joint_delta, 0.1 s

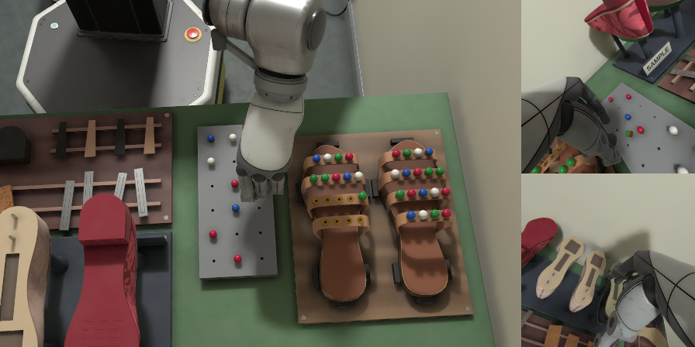R joints 87 30 -58 91 -125 95 -108, 630 56 301, 0 0 -100, 100 0 0, 104, tips 9 -10 133, 25 112 135, 7 113 135, -11 113 131. L joints 2 46 -3 118 37 -68 17, 560 442 56, 7 0 -100, -99 12 -7, 7, tips 17 -34 123, 18 -68 123, 7 -47 80, -11 -43 71. Torso joints 746. Base. Camera 862 483 839, -37 -5 -93, -9 100 -2

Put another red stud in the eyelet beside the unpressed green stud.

R500499500500499500500500 L497469474508457501512501t500500500i500500501m500500499r500500500 B500500500
